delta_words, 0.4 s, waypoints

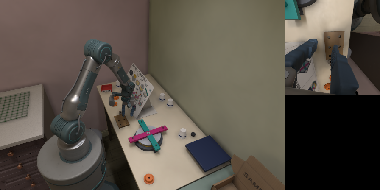R -134 936 988, -14 99 -7, -98 -15 -10, 44. Base. Camera 1022, 0 61 79, 100 0 0

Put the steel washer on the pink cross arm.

R left 39 down 17 away 66 tipnear 2 ccw 26 tipleft 3 B500500500
